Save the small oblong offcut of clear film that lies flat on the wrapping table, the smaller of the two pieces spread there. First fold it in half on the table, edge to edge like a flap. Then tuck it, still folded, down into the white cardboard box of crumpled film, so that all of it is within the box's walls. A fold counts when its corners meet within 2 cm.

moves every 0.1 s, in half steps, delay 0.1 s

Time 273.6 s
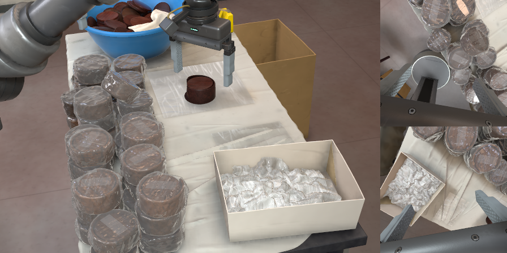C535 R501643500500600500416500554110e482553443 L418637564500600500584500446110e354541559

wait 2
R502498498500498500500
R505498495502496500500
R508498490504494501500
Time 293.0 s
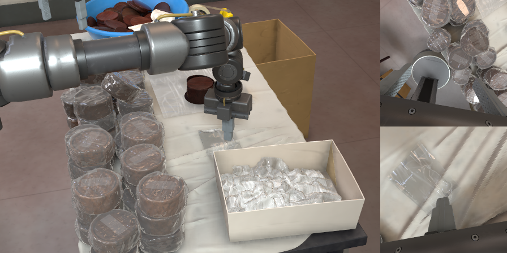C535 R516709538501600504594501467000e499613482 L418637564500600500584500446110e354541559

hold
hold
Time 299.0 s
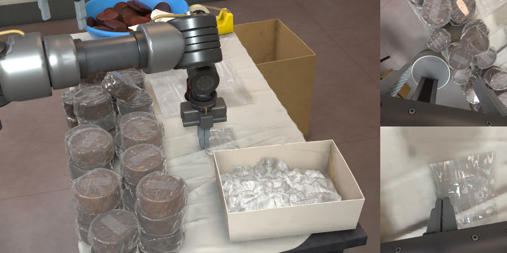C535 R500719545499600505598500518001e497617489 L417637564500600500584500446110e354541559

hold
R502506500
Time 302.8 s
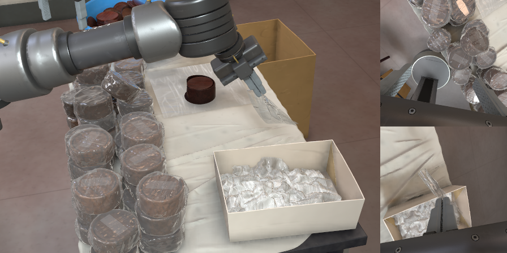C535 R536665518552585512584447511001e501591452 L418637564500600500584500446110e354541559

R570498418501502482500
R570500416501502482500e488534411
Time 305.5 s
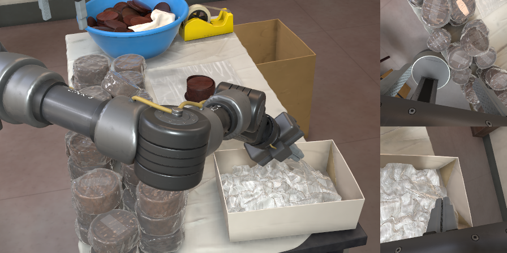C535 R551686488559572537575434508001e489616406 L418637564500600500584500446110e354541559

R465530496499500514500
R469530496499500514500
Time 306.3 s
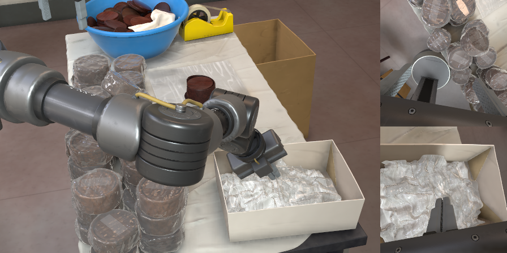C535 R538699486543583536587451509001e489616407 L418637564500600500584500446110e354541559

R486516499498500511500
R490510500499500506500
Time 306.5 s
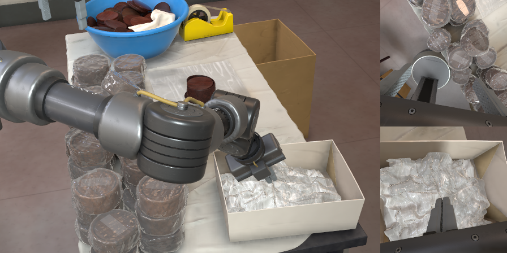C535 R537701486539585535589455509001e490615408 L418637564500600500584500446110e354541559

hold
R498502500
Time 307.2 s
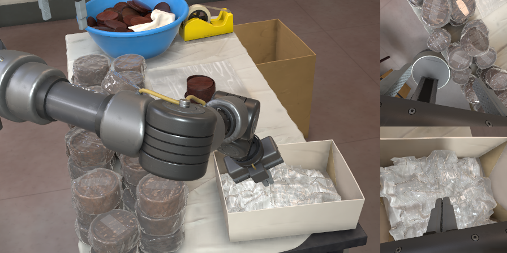C535 R535702486537586535590458509001e491615409 L418637564500600500584500446110e354541559

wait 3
R500500500500500500515
hold
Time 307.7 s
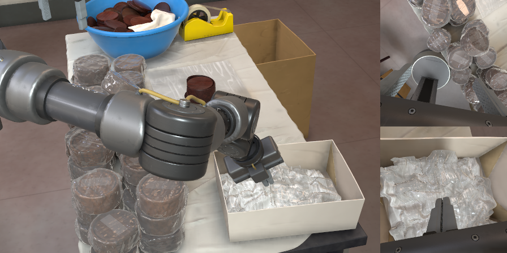C535 R535702486537586535590457509001e491615409 L418637564500600500584500446110e354541559

hold
hold
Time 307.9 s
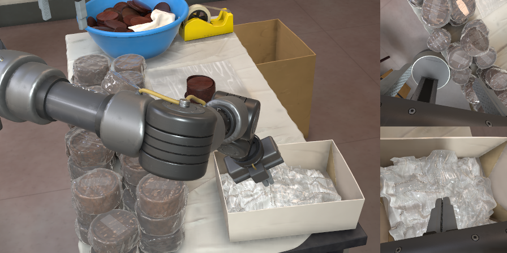C535 R535702486537586535590458509008e491615409 L418637564500600500584500446110e354541559

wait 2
R498496498
R497492496
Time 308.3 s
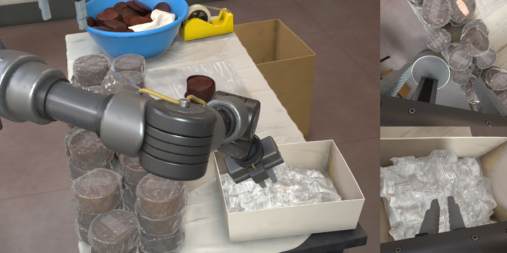C535 R535703486537586535590458509016e491615409 L418637564500600500584500446110e354541559

R495484495
R490476492
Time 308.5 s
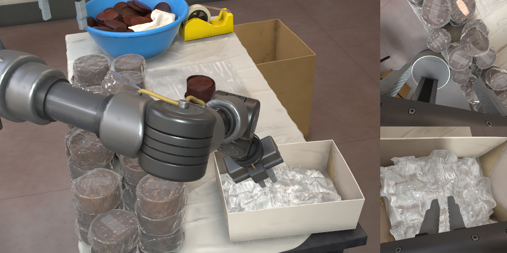C535 R535702486537586535590458509016e490615408 L418637564500600500584500446110e354541559

R486468488500500502540
R486458488499500504540
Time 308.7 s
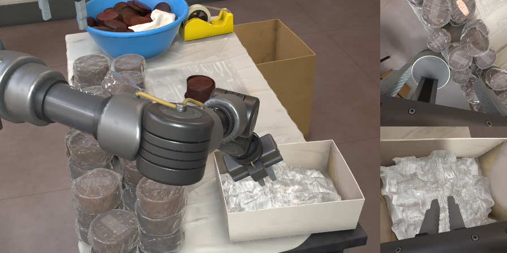C535 R535700485537586535590458509016e489616407 L418637564500600500584500446110e354541559

R489448496498500509540
R495434507497500515540
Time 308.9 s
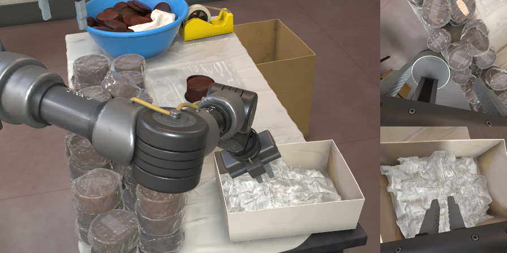C535 R533696484536587535591459509021e488616404 L418637564500600500584500446110e354541559

R499422514493500520540
R501416518492500524530
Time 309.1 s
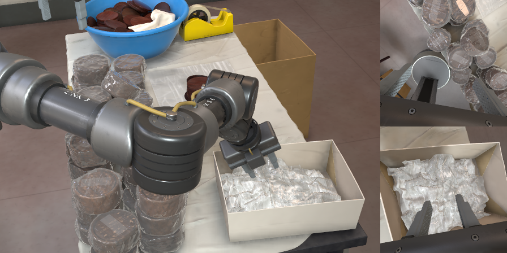C535 R532690484532588534592463510050e488616405 L418637564500600500584500446110e354541559

R501424516492502524500
R500440512495502517500
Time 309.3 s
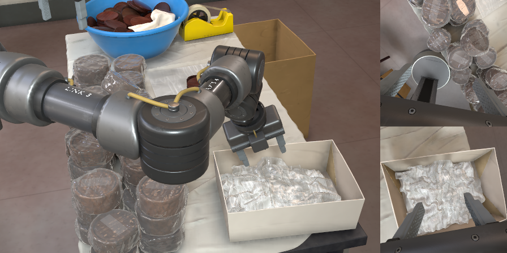C535 R532681486525591532595470511079e490613408 L418637564500600500584500446110e354541559

R499462508496502511500
R499482504
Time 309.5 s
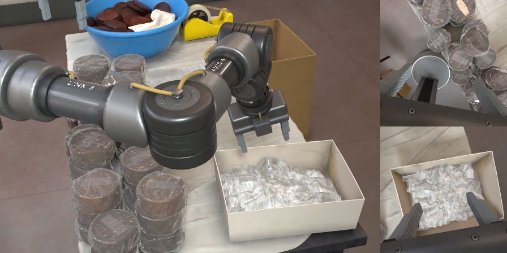C535 R533675487519593530597477510080e492610412 L418637564500600500584500446110e354541559

hold
hold
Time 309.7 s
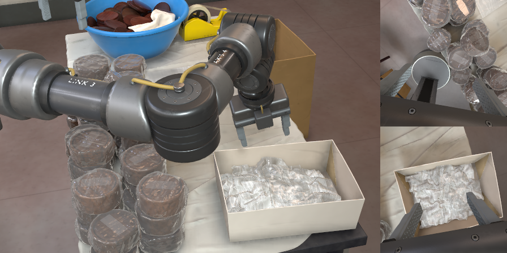C535 R533673487517594529597479510080e493609414 L418637564500600500584500446110e354541559

hold
hold
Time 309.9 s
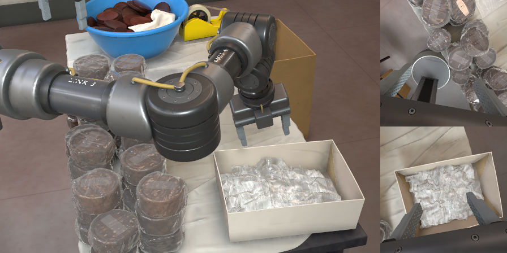C535 R533673487517594529597479510080e493609414 L418637564500600500584500446110e354541559

hold
hold
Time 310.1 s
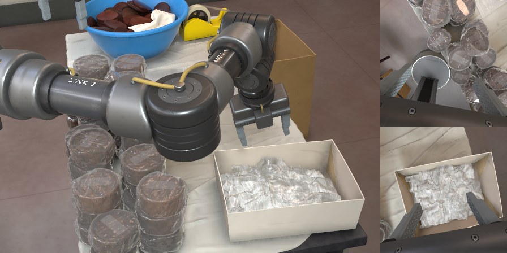C535 R533673487517594529597479510080e493609414 L418637564500600500584500446110e354541559

hold
hold
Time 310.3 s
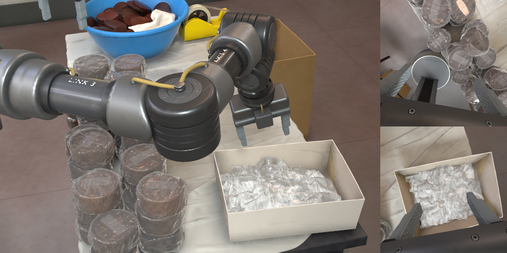C535 R533673487517594529597479510080e493609414 L418637564500600500584500446110e354541559

hold
hold
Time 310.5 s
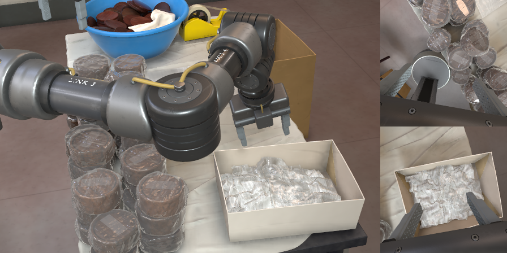C535 R533673487517594529597479510080e493609414 L418637564500600500584500446110e354541559

done
